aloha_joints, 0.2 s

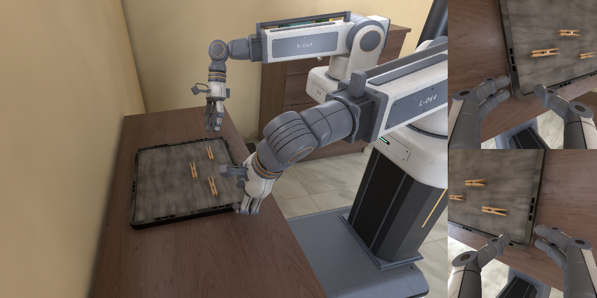R joints 14 85 16 29 -81 64, 520 -161 53, 19 45 -87, 19 -89 -42, 36, tips 0 -26 145, 12 27 146, -12 27 146. L joints 13 85 15 29 -80 64, 519 160 53, 19 -44 -88, -20 -89 41, 37, tips 0 27 145, 12 -27 146, -12 -27 146. Torso joints 597. Camera 645 587 492, -17 -80 -57, -97 22 -3
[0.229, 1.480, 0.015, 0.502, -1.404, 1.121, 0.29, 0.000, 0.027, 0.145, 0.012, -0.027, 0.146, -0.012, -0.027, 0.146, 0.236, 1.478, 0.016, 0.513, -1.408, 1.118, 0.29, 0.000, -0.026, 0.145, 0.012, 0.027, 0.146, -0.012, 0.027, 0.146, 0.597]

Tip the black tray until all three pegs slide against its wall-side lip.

[0.226, 1.447, 0.018, 0.504, -1.373, 1.108, 0.24, 0.000, 0.022, 0.144, 0.012, -0.023, 0.146, -0.012, -0.023, 0.146, 0.233, 1.443, 0.018, 0.516, -1.376, 1.104, 0.23, 0.000, -0.020, 0.144, 0.012, 0.021, 0.146, -0.012, 0.021, 0.146, 0.597]
